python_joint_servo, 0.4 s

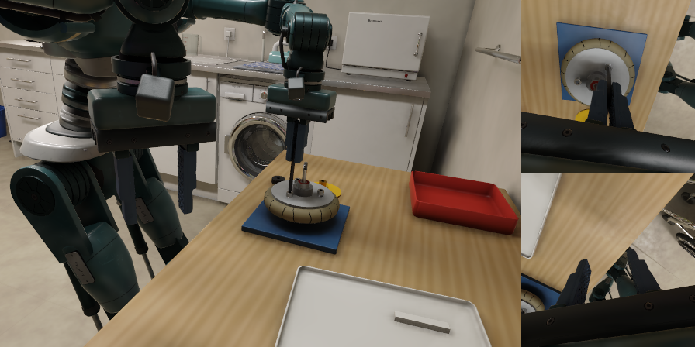R joints 72 96 -77 125 -92 85 -100, 307 -410 182, 0 0 -100, -77 -64 0, 49. L joints 86 -3 -95 76 -93 84 153, 429 -101 149, -1 -1 -100, -96 29 0, 5. Torso joints 437. Base. Camera 463 -737 371, -14 91 -38, 98 17 6
right.servo_j([1.252, 1.678, -1.350, 2.188, -1.600, 1.478, -1.745])
right.gripper.move(0.049)
left.servo_j([1.493, -0.059, -1.652, 1.325, -1.621, 1.471, 2.671])
left.gripper.move(0.005)
torso.move(0.437)
base.move(0.000, 0.000, 0.000)

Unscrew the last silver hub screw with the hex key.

left.servo_j([1.504, -0.065, -1.656, 1.316, -1.611, 1.468, 1.963])
left.gripper.move(0.000)
